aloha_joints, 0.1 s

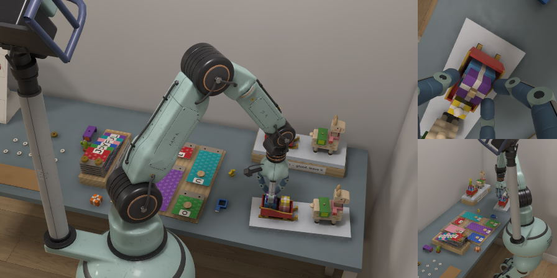R joints 48 27 116 6 34 -59, 260 -331 107, -6 0 -100, 99 9 -6, 38, tips 0 -43 147, 16 9 147, -16 9 147. Torso joints 272. Base. Camera -800 -402 1354, 69 18 -70, 25 -97 -1
[0.842, 0.472, 2.022, 0.111, 0.593, -1.021, 0.26, 0.000, -0.043, 0.147, 0.016, 0.009, 0.147, -0.016, 0.009, 0.147, 0.272, 0.000, 0.000, 0.000]

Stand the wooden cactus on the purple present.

[0.844, 0.450, 2.022, 0.107, 0.615, -1.020, 0.27, 0.000, -0.043, 0.147, 0.017, 0.009, 0.147, -0.016, 0.009, 0.147, 0.272, 0.000, 0.000, 0.000]
